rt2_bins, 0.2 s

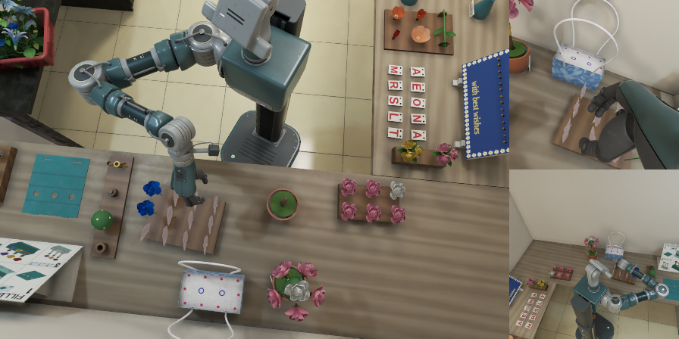R 431 19 247, -7 26 -96, 97 24 -1, 40, tips 15 19 124, 23 74 125, 7 74 125, -10 40 65, -21 39 59. Base. Camera 495 241 1238, -19 -11 -97, -49 87 0

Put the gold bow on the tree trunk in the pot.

0 140 93 125 123 127 131 145 128 128 128 127 128 128 128 129 128 128 128 128 128 128 128 128 128 128
